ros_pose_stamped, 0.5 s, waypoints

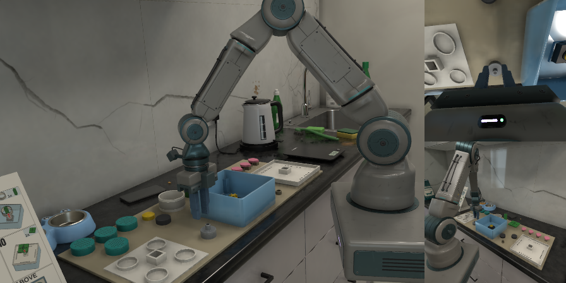R 512 40 71, -1 0 -100, -42 -91 0, 27. Base. Camera 260 975 506, 21 -95 -25, -98 -20 -7
pose: {position: {x: 0.5116, y: 0.0395, z: 0.0712}, orientation: {x: 0.976, y: -0.217, z: -0.004, w: 0.001}}
gripper: {position: 0.0273}
base: {forward: 0.0000, left: 0.0000, turn_left: 0.000}

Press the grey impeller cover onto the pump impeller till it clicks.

pose: {position: {x: 0.4922, y: 0.0517, z: 0.0712}, orientation: {x: 0.976, y: -0.216, z: -0.004, w: 0.001}}
base: {forward: -0.0001, left: 0.0000, turn_left: 0.000}
